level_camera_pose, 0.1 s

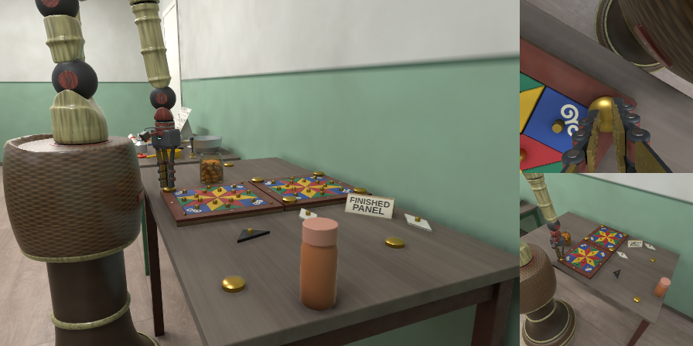R -309 316 1214, 1 100 0, -81 1 58, 13. Base. Camera 371, 0 23 97, 100 0 0
R423579554501600500419501558013 B500500500

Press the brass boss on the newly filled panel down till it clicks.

R422584553500600500418500558013
